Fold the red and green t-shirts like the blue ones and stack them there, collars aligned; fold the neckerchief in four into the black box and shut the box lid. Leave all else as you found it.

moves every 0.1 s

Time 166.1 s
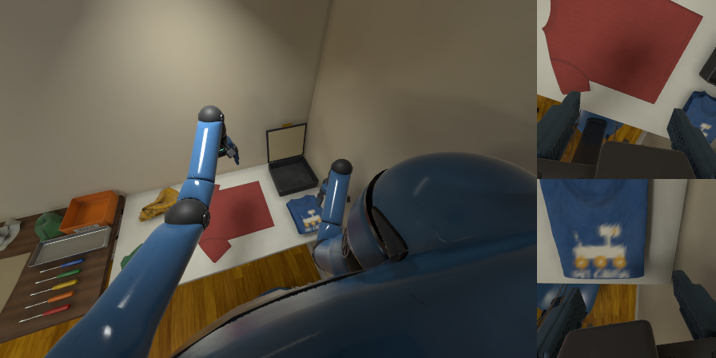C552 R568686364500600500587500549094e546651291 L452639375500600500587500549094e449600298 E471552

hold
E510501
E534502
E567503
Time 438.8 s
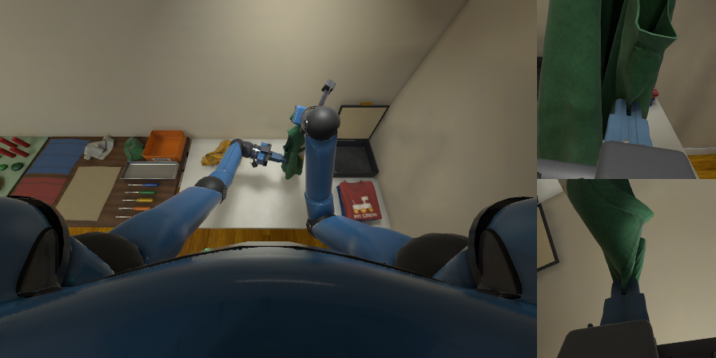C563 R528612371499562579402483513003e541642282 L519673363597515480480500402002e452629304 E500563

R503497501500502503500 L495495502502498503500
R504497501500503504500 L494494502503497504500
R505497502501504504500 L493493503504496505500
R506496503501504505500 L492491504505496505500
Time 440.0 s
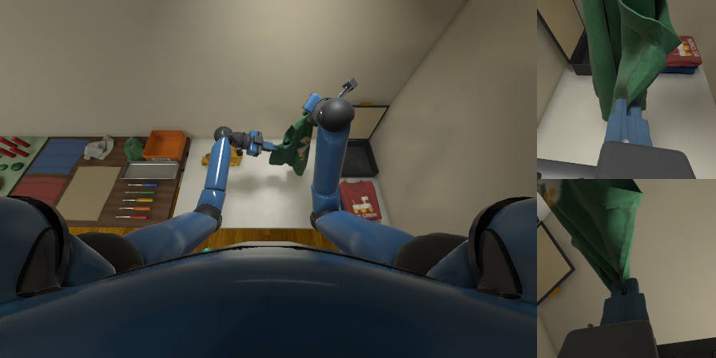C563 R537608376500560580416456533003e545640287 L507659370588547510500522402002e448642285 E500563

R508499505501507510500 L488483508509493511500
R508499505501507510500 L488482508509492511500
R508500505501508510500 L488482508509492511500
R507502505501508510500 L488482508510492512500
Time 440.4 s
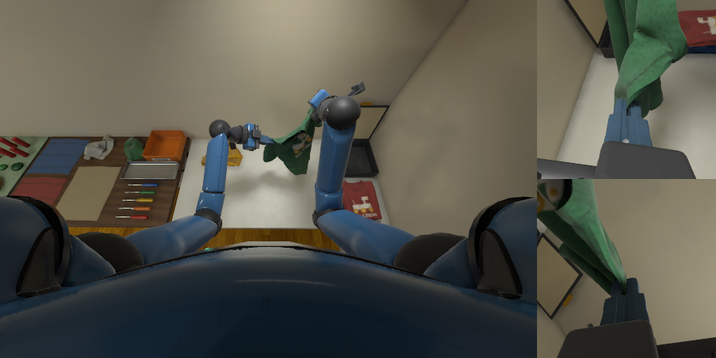C563 R540608378500559581428443541003e546640287 L501651373577558527506536407002e448643282 E500563

R507503505501508511500 L488482508510491512500
R507503505502508511500 L488482508510491512500
R506504505502507510500 L489482508509492512500
R505505506501507510500 L490483508509492511500
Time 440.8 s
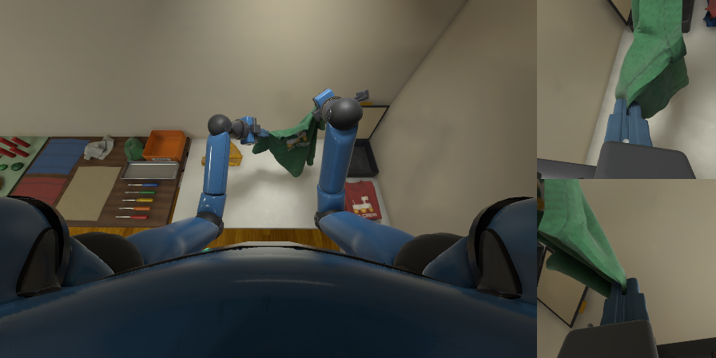C563 R543610381500557582444432547003e548641286 L495644377560566545509551414002e450643281 E500563

R505506506501507511500 L490484509510492511500
R505507505501507511500 L490484509510492511500
R504507504501507510500 L491484508509492511500
R503507504501507509500 L492485507508492511500
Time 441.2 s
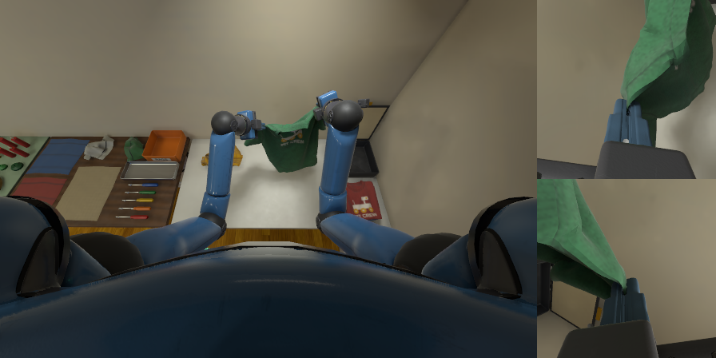C563 R545613383499556583461424552003e549642284 L491637381542567561510564424002e452643281 E500563

R503508504501507509500 L493485507508492511500
R503508504501506510500 L493486507509493510500
R502508504501505509500 L493487507508493509500
R502508504501505508500 L494488507507494509500
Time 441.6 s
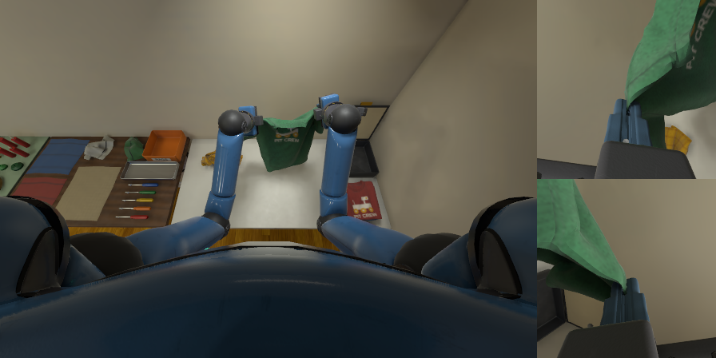C563 R546617385499555584478418553003e550643282 L488630384525564573507574433002e455642281 E500563

R501508503501505508500 L495488506507494509500
R501507503501505507500 L496490505507494508500
R501507503500504506500 L497490505506495507500
R500507502500504506500 L497491504505496506500
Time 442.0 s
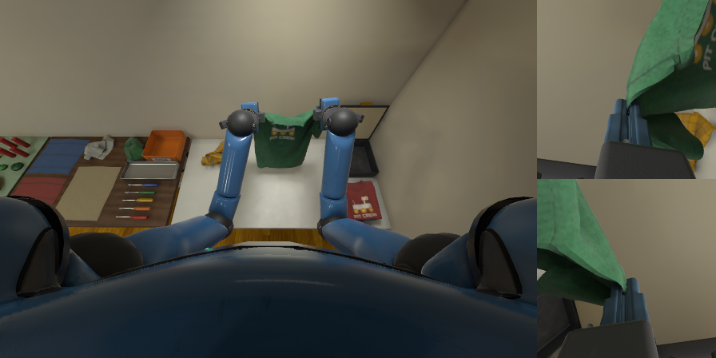C563 R547620387499554584491416554003e550644280 L486626387510559580503581441002e458642281 E500563

R500505502501503505500 L498492504505496505500
R499504502501502504500 L498494503504497504500
R500503501500502503500 L498495502503498504500
R500502500500502502500 L499496502502498503500
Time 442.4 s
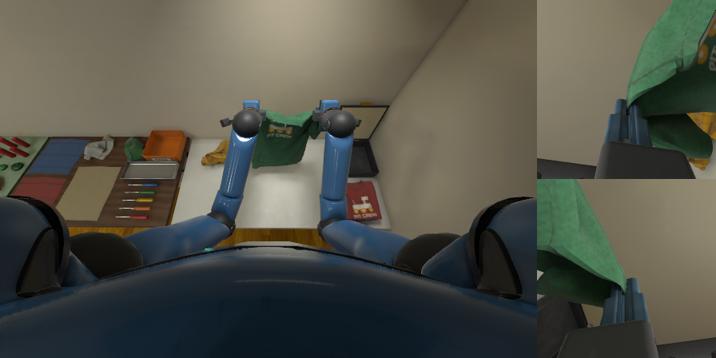C563 R547622388499554584498416554003e550644279 L485623388503554584500584446002e459642281 E500563

R499501500
L500499500
R500500500
hold
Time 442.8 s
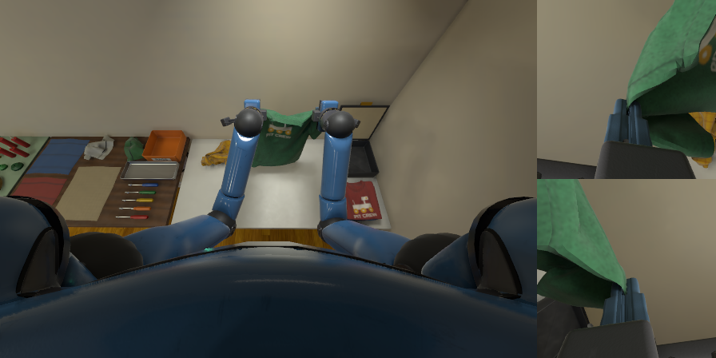C563 R546623388500554584500416554003e550644278 L485623388501554584499584446002e460641282 E500563

hold
hold
hold
hold
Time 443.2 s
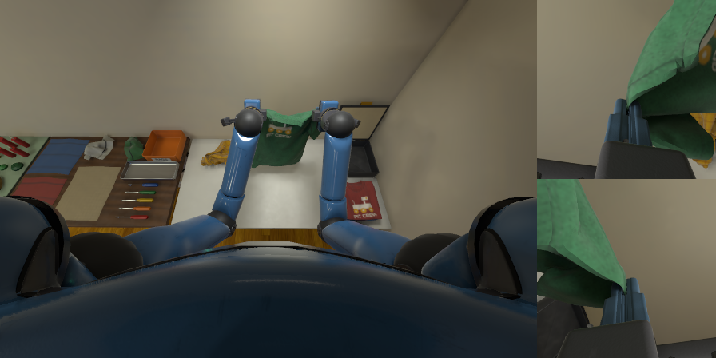C563 R547623388500554584500416554003e550644278 L485623388501554584499584446002e460641282 E500563

R500499500500500501500
hold
hold
R500500499
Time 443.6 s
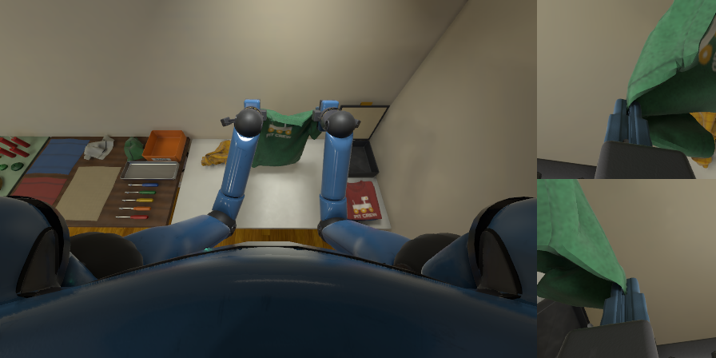C563 R547623388499554584500416554003e550644279 L485623388501554584499584446002e460641282 E500563

hold
hold
hold
hold
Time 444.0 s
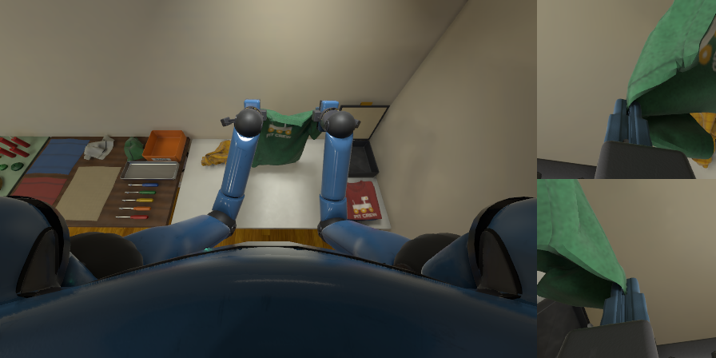C563 R547623388499554584500416554003e550644278 L485623388501554584499584446002e460641282 E500563

hold
hold
hold
hold
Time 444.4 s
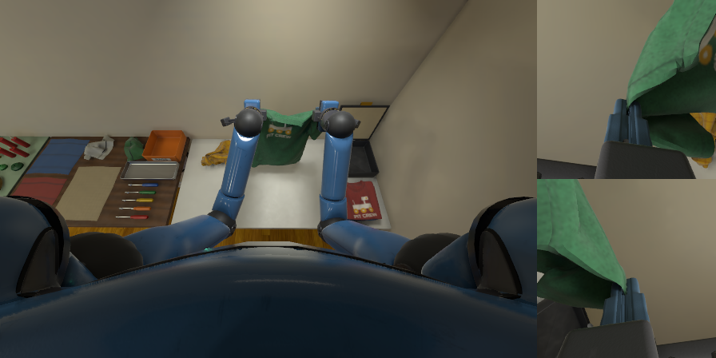C563 R547623388499554584500416554003e550644278 L485623388501554584499584446002e460641282 E500563

hold
hold
hold
hold
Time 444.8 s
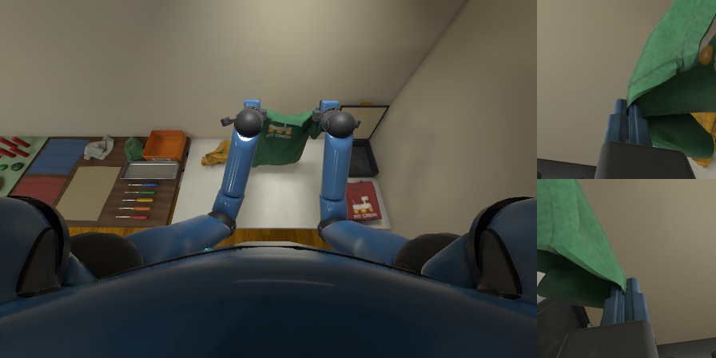C563 R547623388499554584500416554003e550644278 L485623388501554584499584446002e460641282 E500563

hold
hold
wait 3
R500499503 L500500503501500500500
R500500506501500500500 L500500506
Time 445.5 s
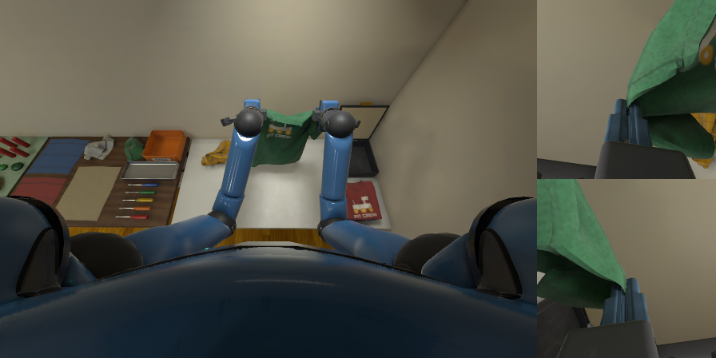C563 R547623388499554584500416554003e550644279 L485623389501553585499585447002e460641282 E500563

R501501511 L500500511501500500500
R501501517501500500500 L500501517
R501501522502500500500 L501501522502500500500
R501502525 L501501525
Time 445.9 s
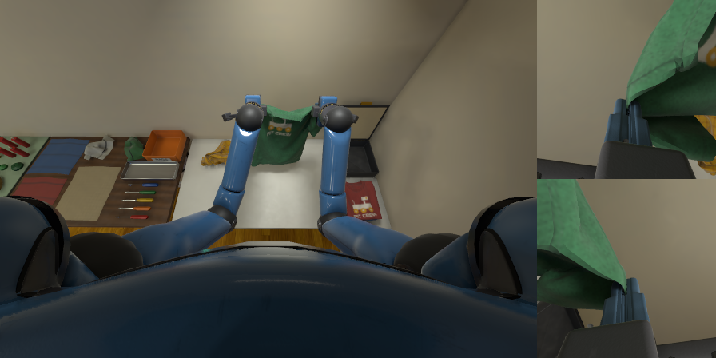C563 R547623396499552586500414552003e550643283 L485623396501552585499585448002e461639286 E500563

R501502527502500500500 L500502527502500500500
R501501529503500500500 L500502529503500500500
R502502531 L501502531503500500500
R502503531502500500500 L501503531503500500500
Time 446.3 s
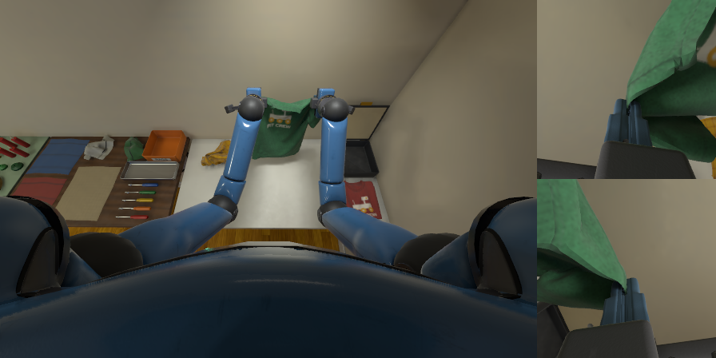C563 R547624409499550587500413550003e551639291 L485624409501549587499587451002e461635293 E500563

R502503531503500500500 L501503531
R501503530503500500500 L501503530502500500500
R501503528 L501503529503500500500
R501504526502500500500 L501504526
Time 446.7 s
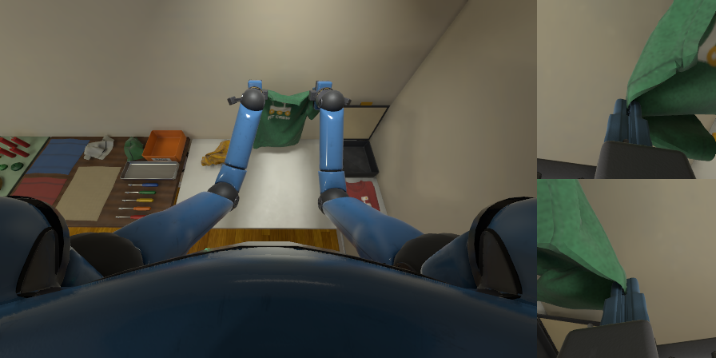C563 R548626422499547588500412547003e551634298 L486626423501546589499589454002e462630301 E500563

R501504522 L501504521502500500500
R501504517502500500500 L500504517
R500504512 L500504512
R500505507 L500505507501501500500
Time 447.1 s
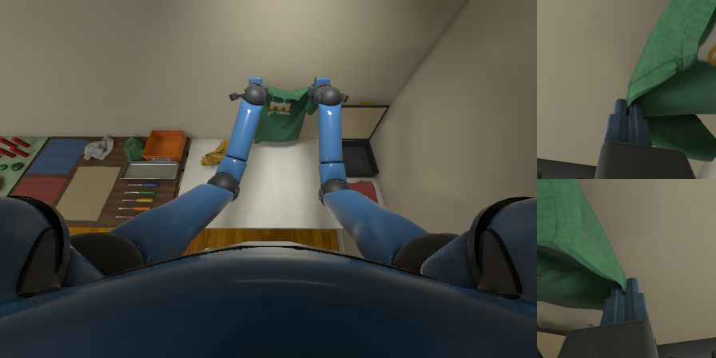C563 R548629431499545589500411545003e551630303 L486628431501545589499589455002e463625305 E500563

R500507502 L500507502
R500509499 L500509499500500500500
R500512498499500500500 L500512498
R500515497498500500500 L500515498499500500500
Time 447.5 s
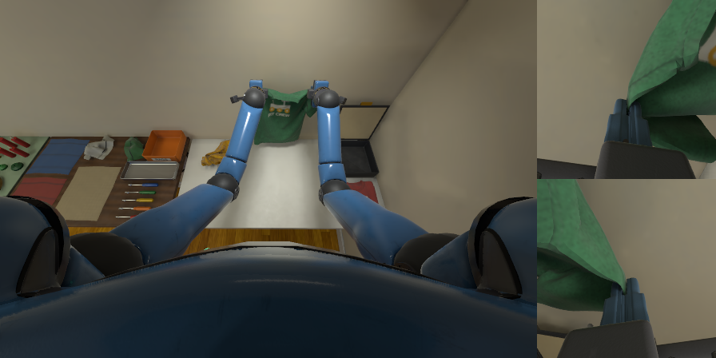C563 R548633431499545589500411545003e551630303 L486633432501545589499589455002e463626305 E500563

R500517497498500500500 L500517497498500500500
R500517497498500500500 L500517496497500500500
R500517495498500500500 L500517495497500500500
R500517492497500500500 L500517492497500500500
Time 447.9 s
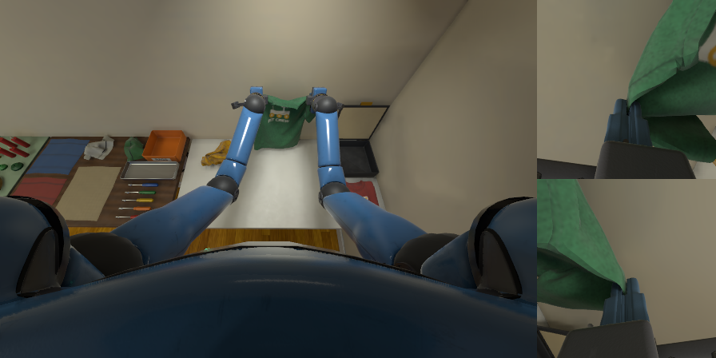C563 R548641430499548588500412548003e551632301 L486640430501548588499588452002e462627304 E500563

R500517489496500500500 L500517489496500500500
R500518486495500500500 L500517486496500500500
R500518483495500500500 L500518484495500500500
R499518482495500500500 L500519482495500500500
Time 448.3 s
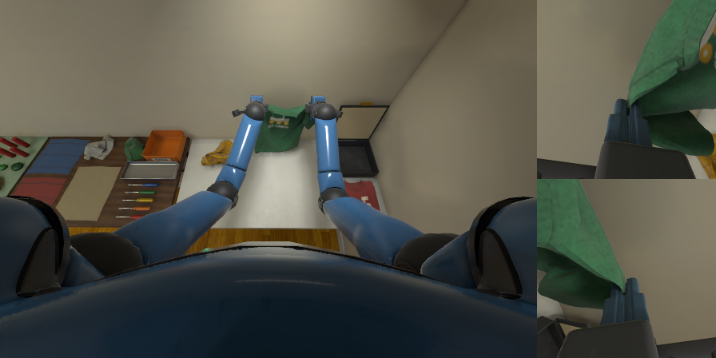C563 R548648425499553585500415553003e551635297 L486648426501553585499585447002e462630300 E500563

R499519481495500500500 L499519480495500501500
R500520480495500500500 L499519480495500501500
R500519480495500500500 L500519480495500500500
R500519480495500500500 L500519480496500500500
